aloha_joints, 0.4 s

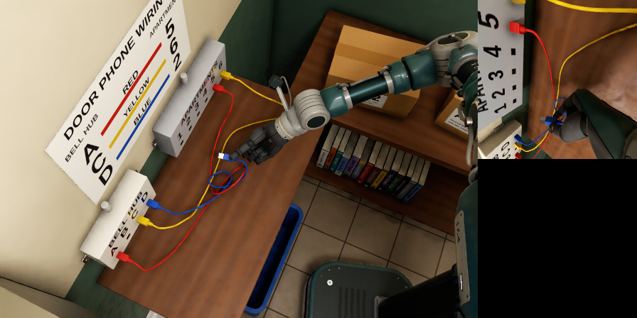R joints -12 54 -17 104 55 -25 143, 494 -254 101, 74 66 -10, 15 -32 -94, 2, tips 15 35 125, 16 59 126, 7 45 62, -10 43 56, -22 42 51. Torso joints 903. Base. Camera 413 198 1112, 6 -40 -91, -99 -13 -1
[-0.212, 0.937, -0.290, 1.811, 0.953, -0.430, 2.500, 0.02, 0.015, 0.035, 0.125, 0.016, 0.059, 0.126, 0.007, 0.045, 0.062, -0.010, 0.043, 0.056, -0.022, 0.042, 0.051, 0.903, 0.000, 0.000, 0.000]

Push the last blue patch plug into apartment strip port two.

[-0.079, 0.927, -0.322, 1.648, 1.366, -0.433, 2.462, 0.00, 0.015, 0.047, 0.122, 0.017, 0.047, 0.123, 0.007, 0.045, 0.062, -0.010, 0.043, 0.056, -0.022, 0.042, 0.051, 0.903, 0.000, 0.000, 0.000]
